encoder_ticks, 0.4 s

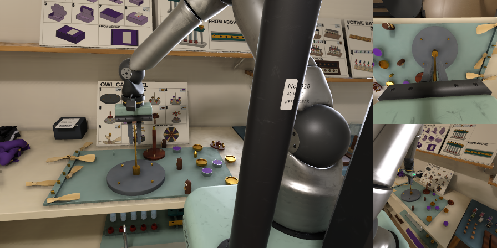R joints -12 39 39 107 -33 46 -116, 415 331 956, 0 0 -100, -7 100 0, 14. Torso joints 579. Camera -304 291 1295, 92 -17 -36, -16 -99 4
1913,2493,2491,3261,1670,2575,733,14,579

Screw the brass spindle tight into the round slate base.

1922,2498,2504,3261,1657,2580,680,14,579
